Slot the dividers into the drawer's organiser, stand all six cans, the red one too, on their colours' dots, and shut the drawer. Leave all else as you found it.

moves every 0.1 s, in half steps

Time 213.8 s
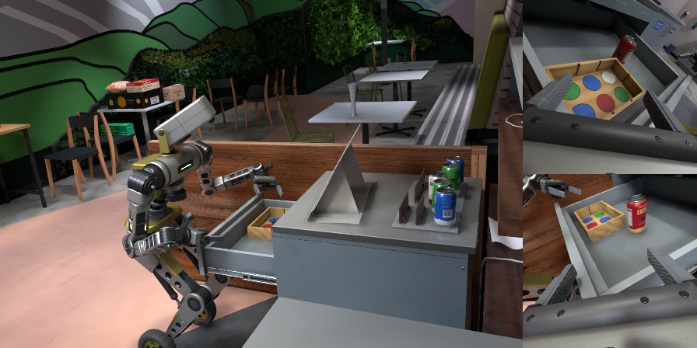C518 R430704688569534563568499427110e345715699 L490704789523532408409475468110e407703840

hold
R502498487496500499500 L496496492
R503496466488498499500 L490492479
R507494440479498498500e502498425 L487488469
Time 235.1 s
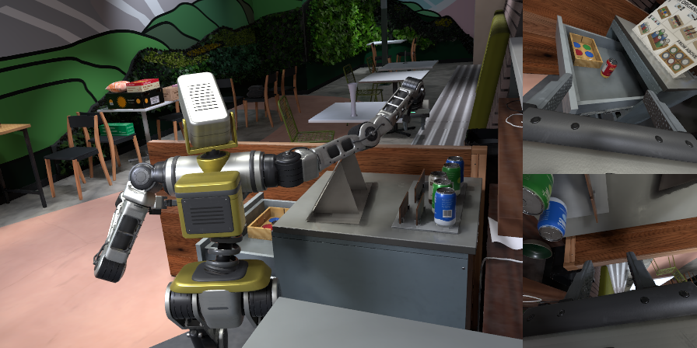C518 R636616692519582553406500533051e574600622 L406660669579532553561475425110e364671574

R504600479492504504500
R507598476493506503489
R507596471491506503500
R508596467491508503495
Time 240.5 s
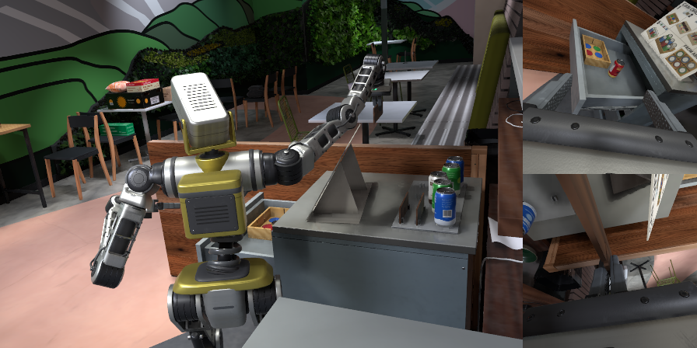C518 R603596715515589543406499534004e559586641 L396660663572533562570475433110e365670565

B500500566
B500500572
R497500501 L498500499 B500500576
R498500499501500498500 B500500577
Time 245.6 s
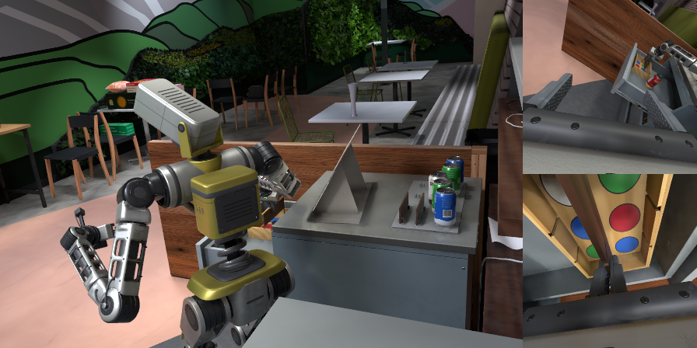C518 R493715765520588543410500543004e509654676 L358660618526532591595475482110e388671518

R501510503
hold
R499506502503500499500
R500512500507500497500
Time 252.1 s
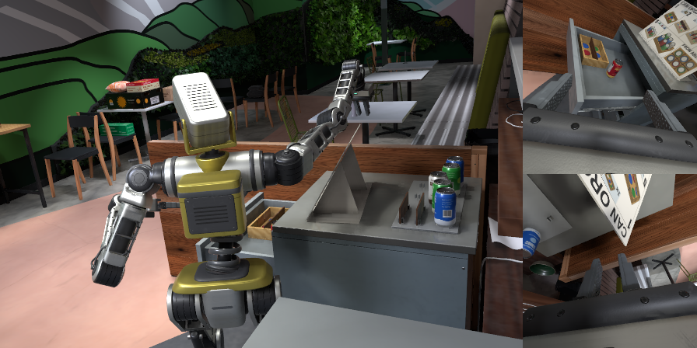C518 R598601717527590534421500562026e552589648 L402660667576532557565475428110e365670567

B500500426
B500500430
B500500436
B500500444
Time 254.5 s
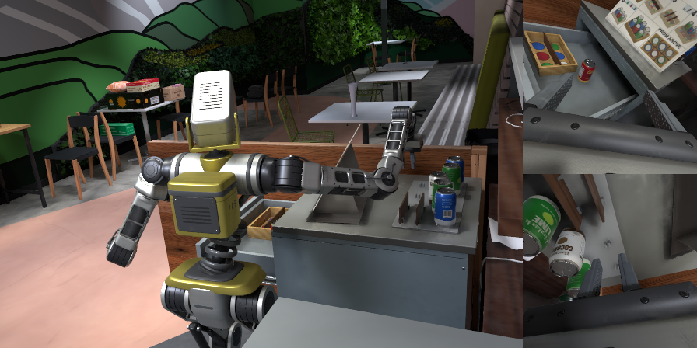C518 R619642655517594529412501548026e579628589 L433660678590532530538475411110e366670598

R467566445486478510500e511514426
R467552435483490511500e514492421
R466540432482502509500e513478422
R473526443486504507500e509476439
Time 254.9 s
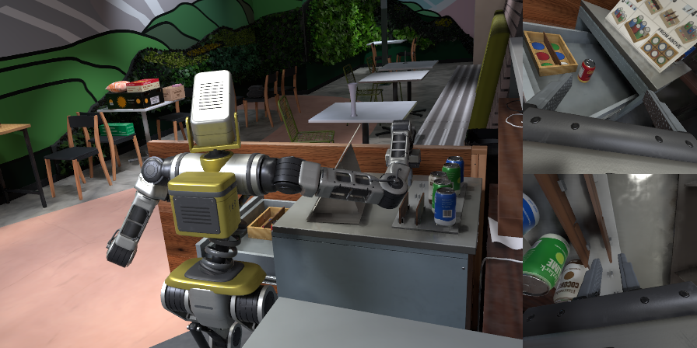C518 R611652642510598519410501543026e581628572 L433660678590532530538475411110e366670598

R482514459489504505500
R493506478
hold
R500500500499500502500
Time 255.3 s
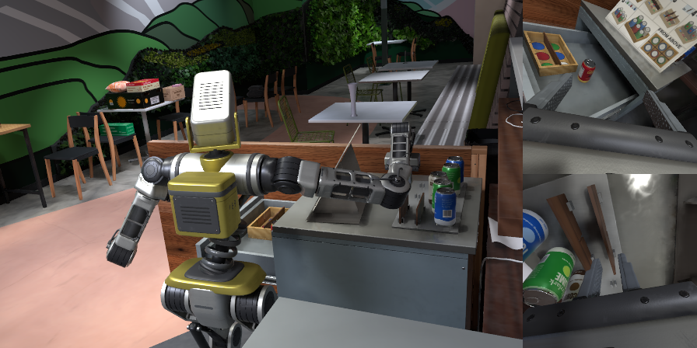C518 R610653638508598516410500544026e582626567 L433660678590532530538475411110e366670598

hold
hold
R504516501
R505532503
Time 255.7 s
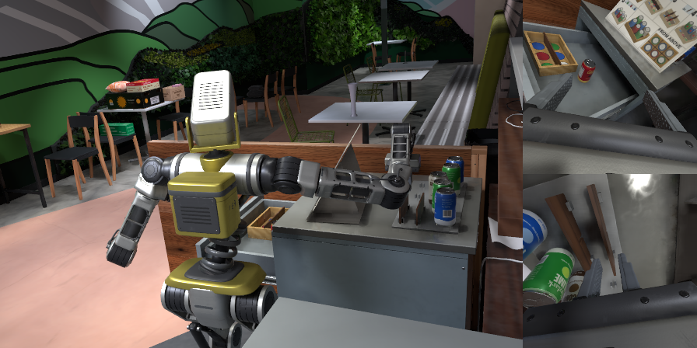C518 R610655638508599515410500544026e581627567 L433660678590532530538475411110e366670598

R508546506500498500500
R507550507
R506546506
R504534505
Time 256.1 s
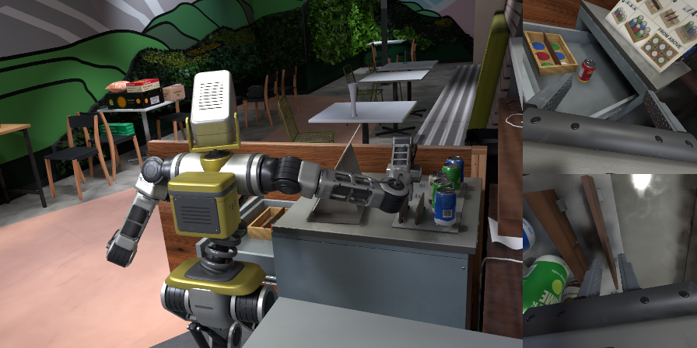C518 R612665639507599515410500543026e581629567 L433660678590532530538475411110e366670598

R502518504
hold
hold
R500500500500500500474
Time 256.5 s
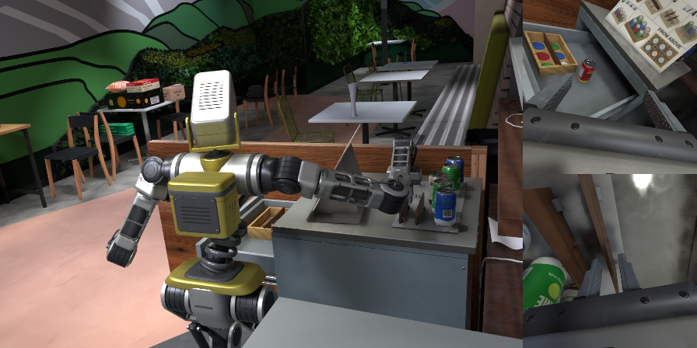C518 R612667640508599515410500543023e580630567 L433660678590532530538475411110e366670598

hold
hold
hold
R500496500
R500478500
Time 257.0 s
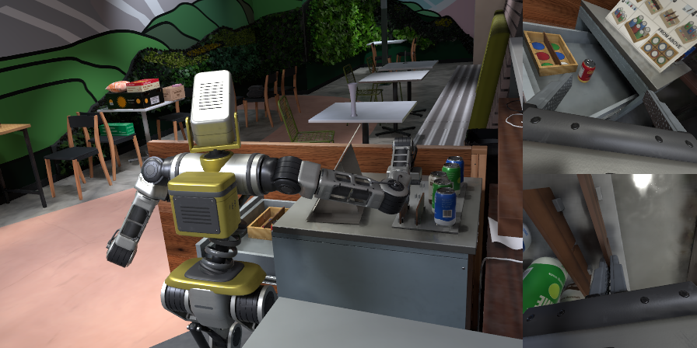C518 R612666640507599515410500543004e580630567 L433660678590532530538475411110e366670598

R503456502503500499500
R521434512507502497500
R542420521511506495500
R562418534514508493500
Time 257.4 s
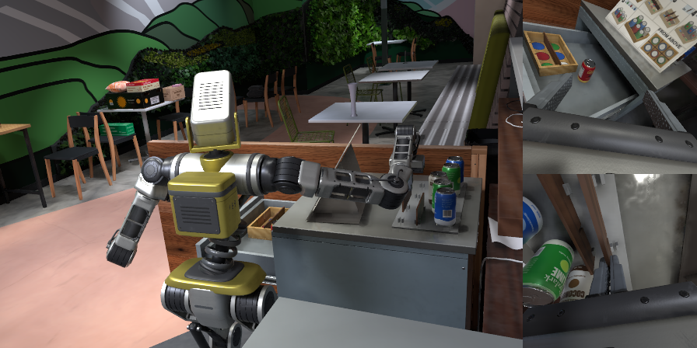C518 R616654642509598520411500545004e581627571 L433660678590532530538475411110e366670598

R572420541518510488500
R568416543521510487500
R556406542522512486500
R543396541522512486500
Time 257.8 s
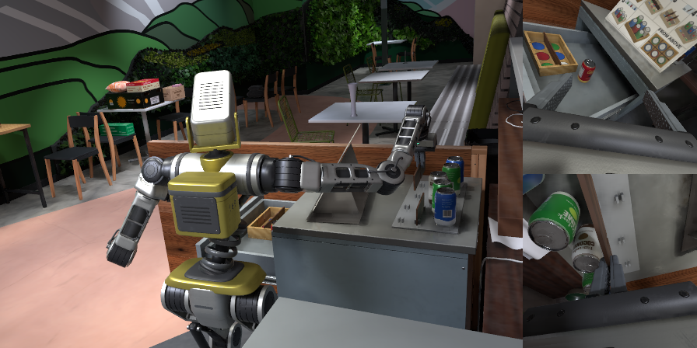C518 R630635650519593532414500552004e582620583 L433660678590532530538475411110e366670598

R531392540522512486500
R528390538520512484500
R527390535520510484500
R530390534520510484500
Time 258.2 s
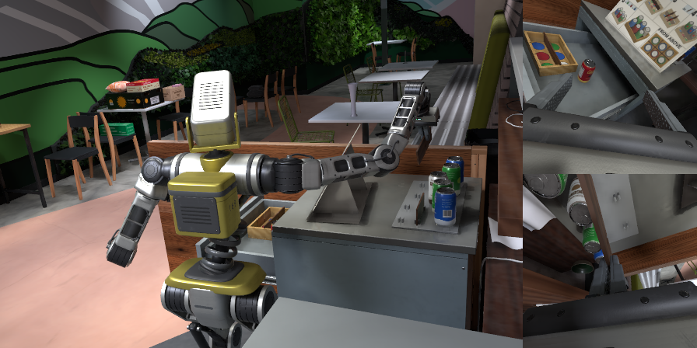C518 R636612658531585543419500558004e580609593 L433660678590532530538475411110e366670598

R533390534519512486500
R534394532519512486500
R533402529517510485500
R529424522513508487500
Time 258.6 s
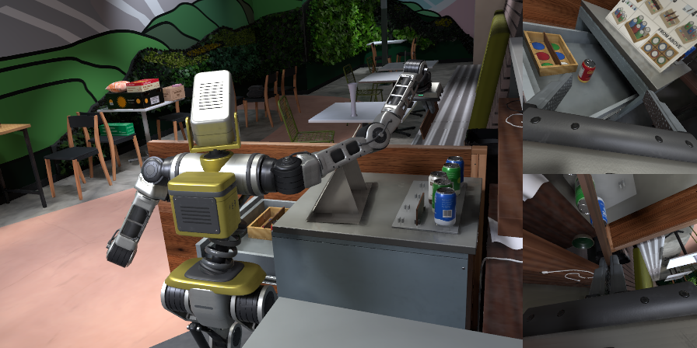C518 R643590665542575551424499564004e575592601 L433660678590532530538475411110e366670598

R521448516509506489500
R513476509
hold
hold
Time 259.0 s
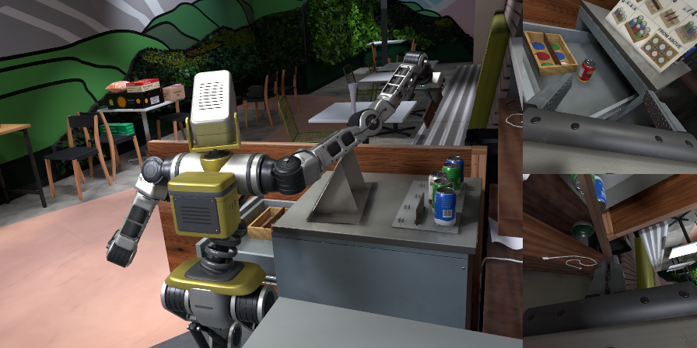C518 R646583667547571553425500566004e571584603 L433660678590532530538475411110e366670598

R500500500
hold
B500500504
B500500510
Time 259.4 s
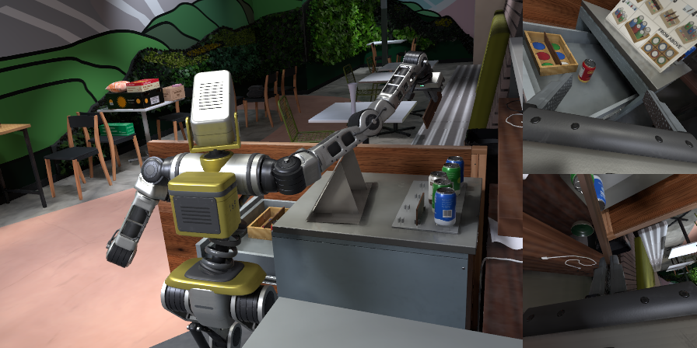C518 R646583668547571553425500566004e571584604 L432660678590532530539475411110e366670598

B500500517
B500500524
R499500502 B500500532
L498500499 B500500539
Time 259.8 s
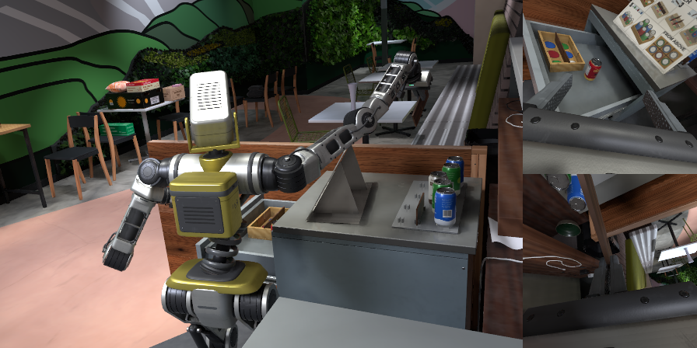C518 R638583684542571557420500560004e569584612 L424660676587532537546475415110e365670592

R498500503 B500500545
B500500550
B500500556
B500500562
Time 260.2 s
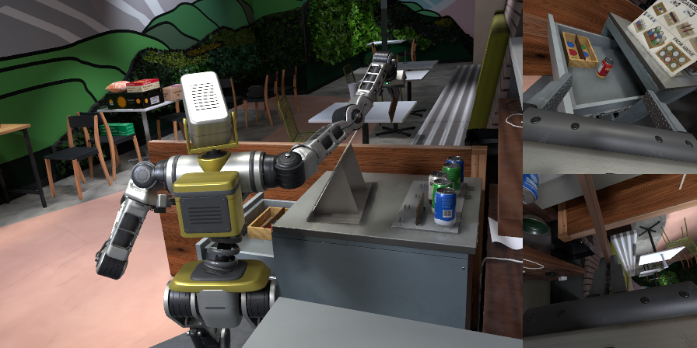C518 R619583711533571563411500547004e563584629 L409660670580532550559475423110e364670578

B500500567
R497498501 L497500501 B500500571
B500500575
B500500578
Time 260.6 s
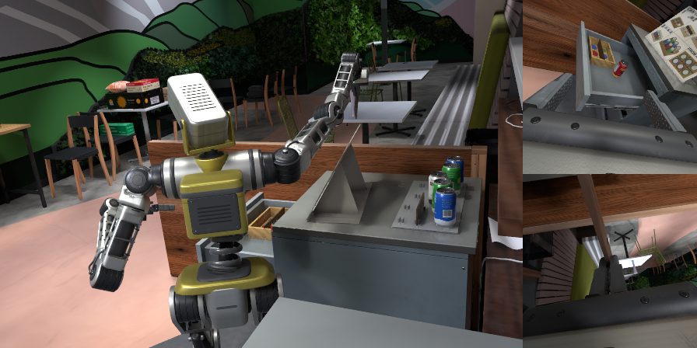C518 R586583744519571568404500526004e549584651 L390660659567532566574475437110e366670560

B500500581
R500500500 B500500583
R499500502502498501500 B500500585
B500500585
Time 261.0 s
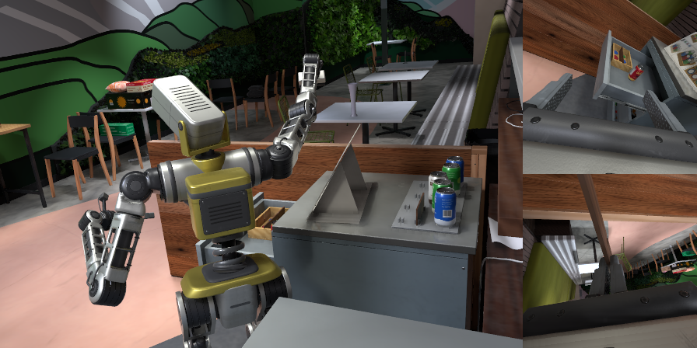C518 R541583772501570571400500501004e529584672 L372660641549532581587475458110e373670539

R500500500500500500500 B500500586
B500500585
B500500585
B500500583
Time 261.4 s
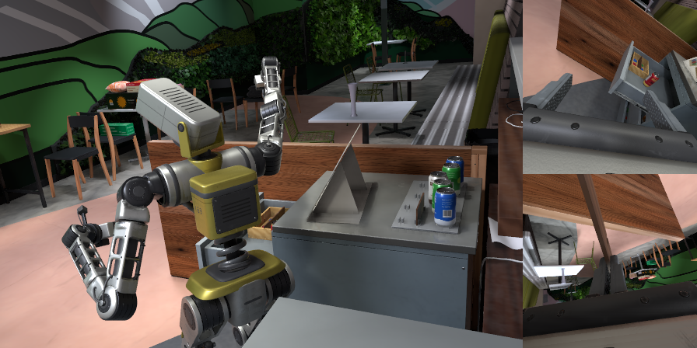C518 R489583788483571569403500476004e503584688 L359660618527532591595475481110e385670520

B500500581
B500500578
B500500575
B500500571
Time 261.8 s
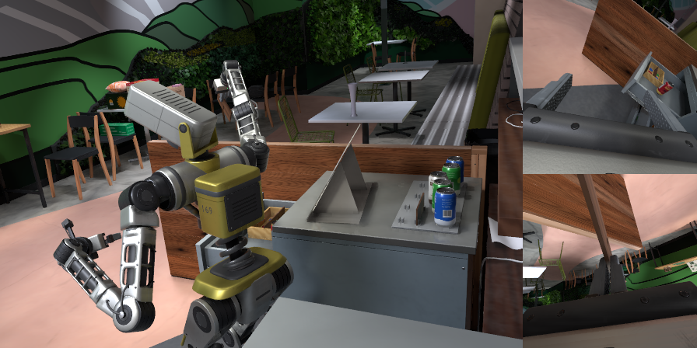C518 R440583790468571563411500455004e475584697 L352660596505532594597475503110e401670506

R503498499 B500500566
B500500561
L502500501 B500500556
B500500550
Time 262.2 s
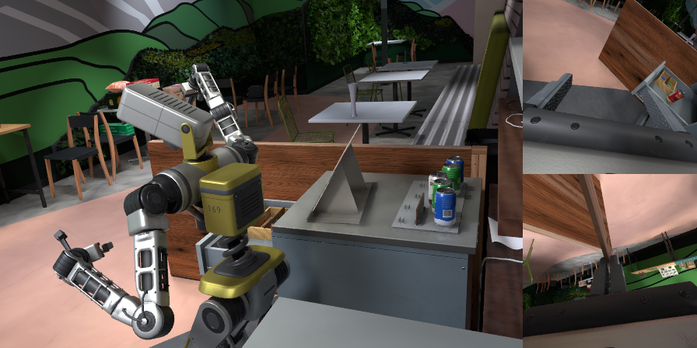C518 R403583785457571556420500440004e453584699 L351660577489532594595475520110e415670498

R502500501 B500500544
L499500502 B500500538
B500500531
B500500524
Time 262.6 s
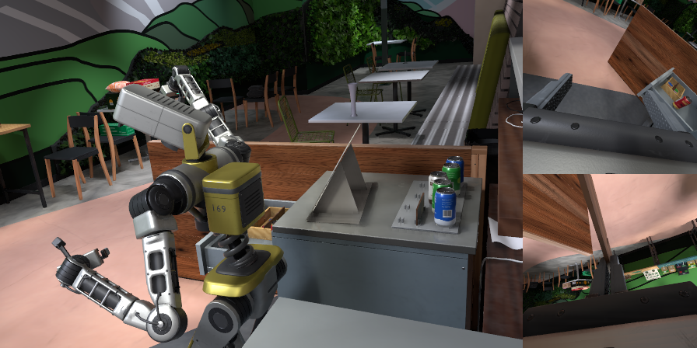C518 R382583778451571552427500431004e439584698 L351660567479532592592475530110e425670494

R502500501 B500500517
R504500501 L501500503 B500500510
B501500502
B506500490
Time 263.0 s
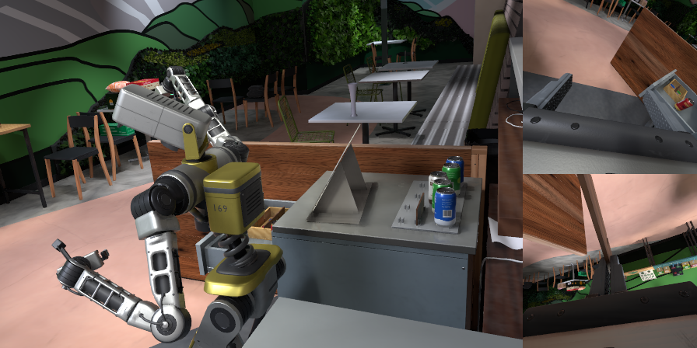C518 R378583777450570551429500430004e436584698 L351660565477532592591475532110e427670493

B513500477
R501502503 B521499464
B529499452
R502502504 B535498441
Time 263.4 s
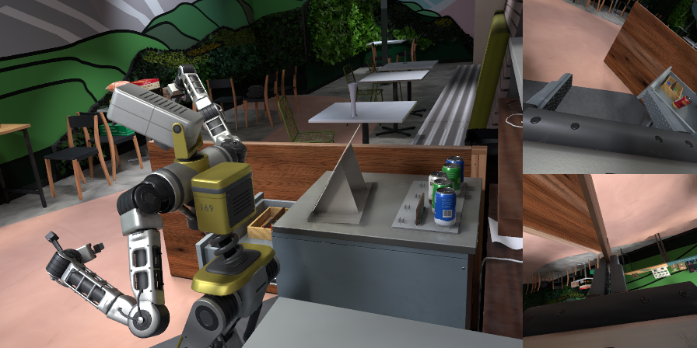C518 R393583789457570556421500439004e440584703 L342660582488532594594475521110e412670500

R501502503500502500500 L499500502 B539498433
R502500501 B542497428
B544497424
B545497423
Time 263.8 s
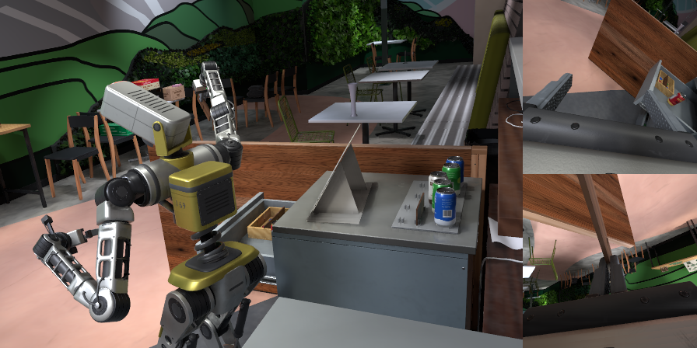C518 R425583807470570564409500458004e452585712 L330660615508532594597475500110e381670519

B543497425
L500500500 B541497430
B537497436
B532498445
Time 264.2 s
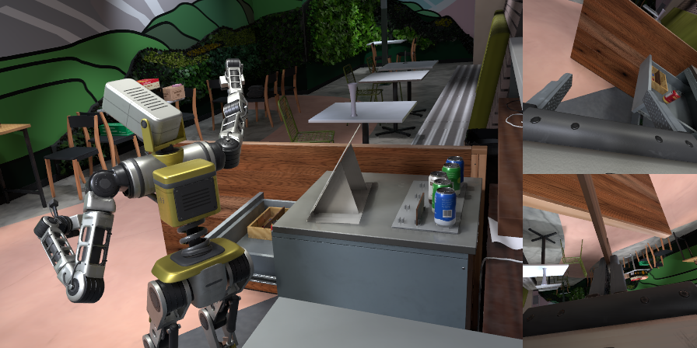C518 R457583817484571569403500477004e465585719 L325660649527533591595475480110e355670545

B525499456
R498498499 B518500468
L499500497 B510500481
R497498498 L499500497 B504500497
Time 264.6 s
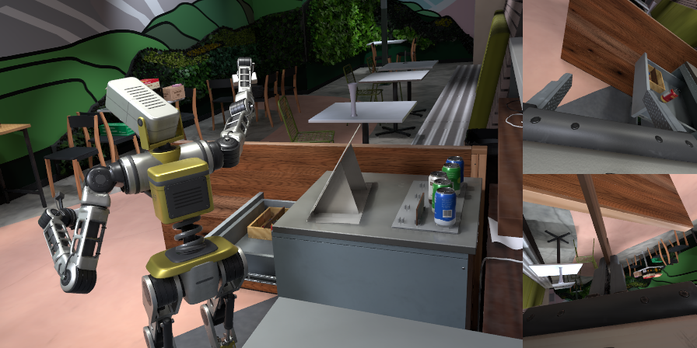C518 R471583819490571570401500485004e472585720 L325660662535533588593475473110e344670559

R497498498 B500500515
L499500497 B499500530
R494500501 B500500536
B501500529
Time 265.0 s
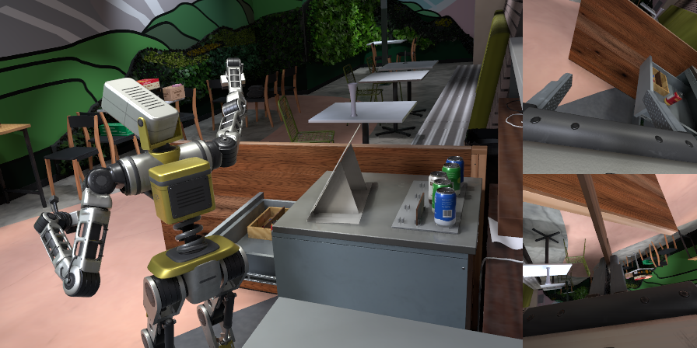C518 R452583822484570569403500477004e464585724 L322660654527532591595475481110e349670554

R501502503500498500500 L500500500
R504500501
hold
hold
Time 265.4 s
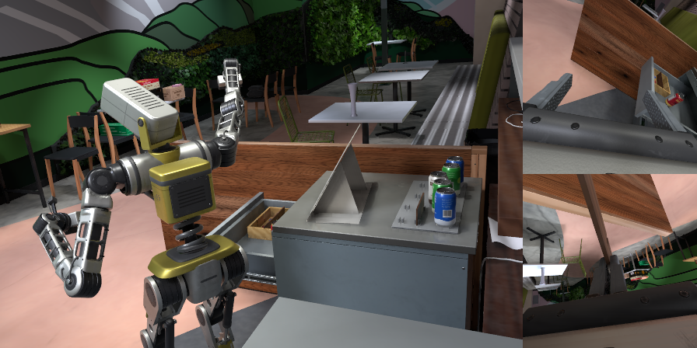C518 R451583823482570569403500475004e461584725 L321660653526532591595475482110e350670553

hold
R495520504500494500500
R489542509500486500500
R483572518500478500500
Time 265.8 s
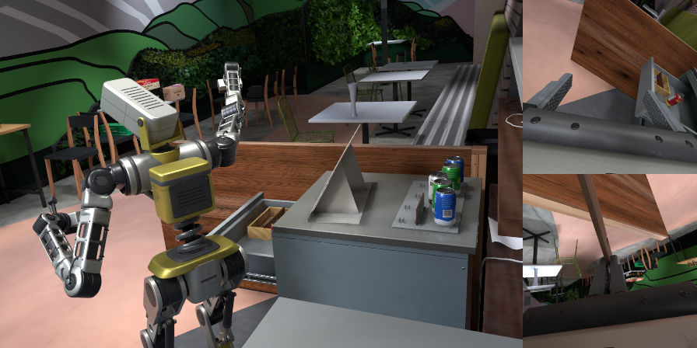C518 R449589824478570568405500469004e462588726 L321660653526532591595475482110e350670553

R478590519500472500500
R477604516500468500500
R482608512498466499500
R489610505498464499500
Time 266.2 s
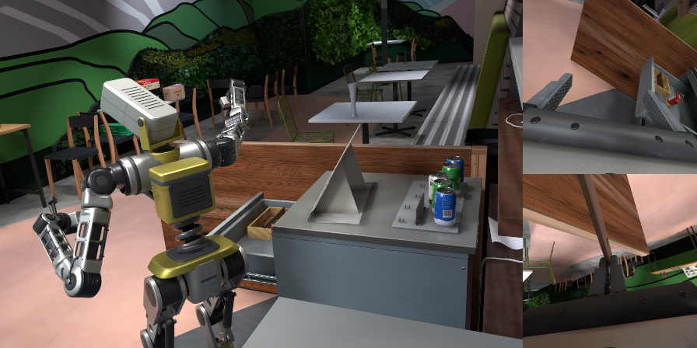C518 R445611828463571560415500447004e464600728 L321660653526532591595475482110e350670553

R495612497498464499500
R509612487495470497500
R517610478491474492500
R527606467491478489500
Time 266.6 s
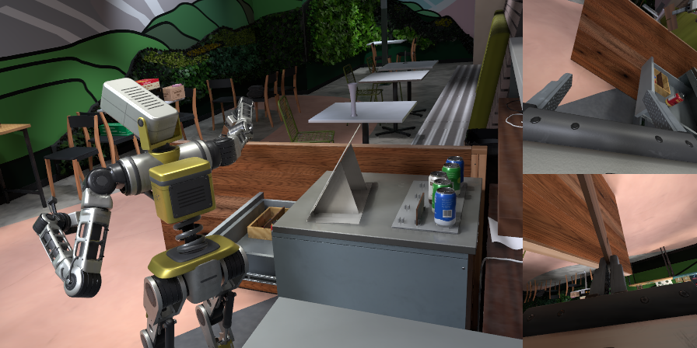C518 R447635824454575548429501430004e467610728 L321660653526532591595475482110e350670553

R536602461490480486500
R546598453490482486500
R547592447492482487500
R551590445491482489500
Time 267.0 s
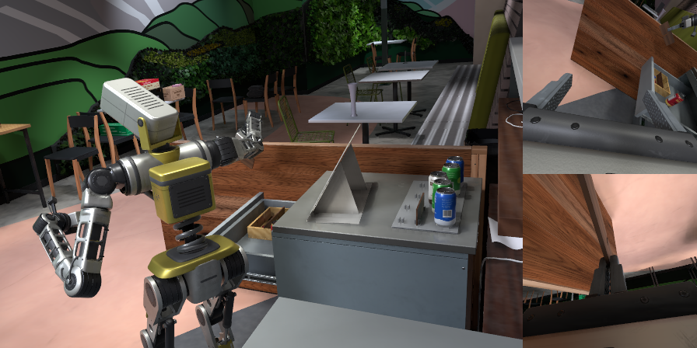C518 R456655814456582537439503421004e476624724 L321660653526532591595475482110e350670553

R551590445489482488500
R551588445489482488500e545534468
R552588443490482486500e545530468
R555586443490480486500e540526469
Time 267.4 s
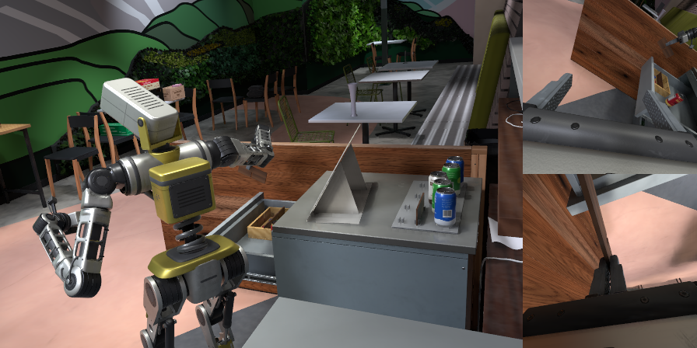C518 R467674802460588525450502413004e486632718 L321660653526532591595475482110e350670553

R556586441488480485500
R557582440489484483500
R558578438489490483500
R563572434489498481500
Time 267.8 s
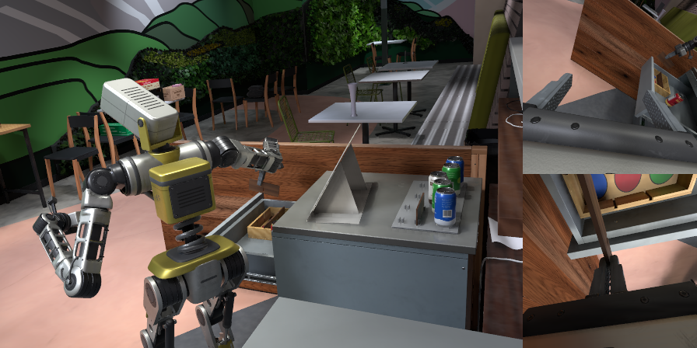C518 R480692789469594514459500409004e495637710 L321660653526532591595475482110e350671553

R565568431488502478500
R557570440488504478500
R545574451491504482500
R526566472495502489500
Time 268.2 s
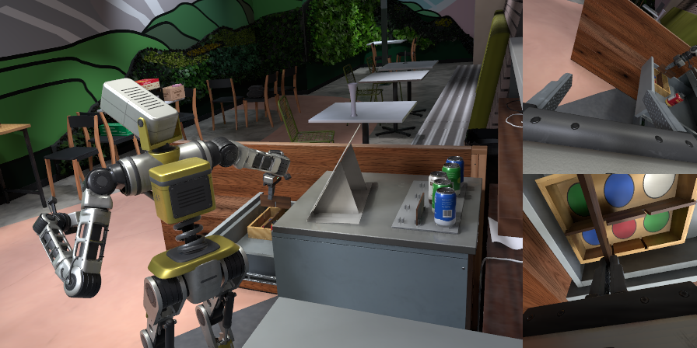C518 R491707777483598507457500410004e502640702 L321660653526532591595475482110e350671553

R511548488
R501526498
hold
hold
hold
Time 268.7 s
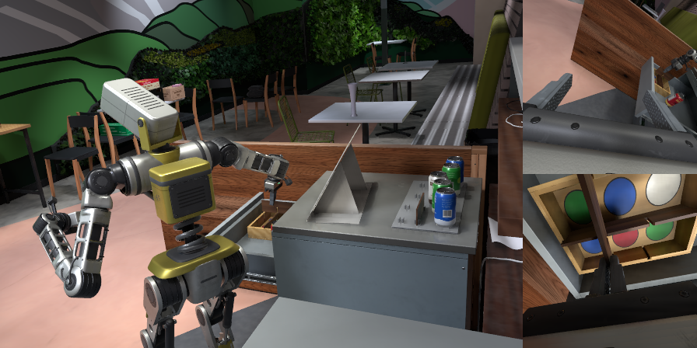C518 R491712777484598507457500410004e501642702 L321660653526532591595475482110e350671553

R500506500497500493500
R502512501497500491500
R499516502498500492500
R500514500
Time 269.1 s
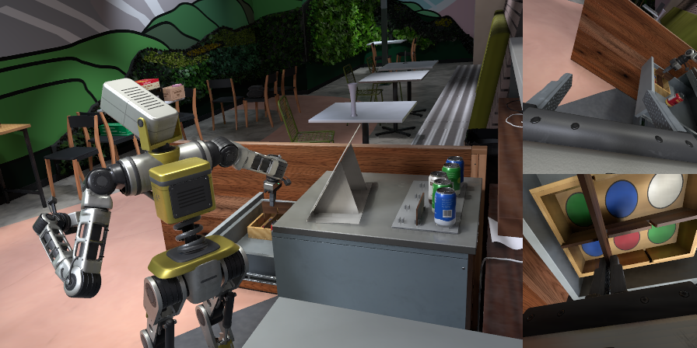C518 R491714777489599506457501410004e499643703 L321660653526532591595475482110e350671553

R499510502
R497504501
R497504501501500506500
R503510499503500509500
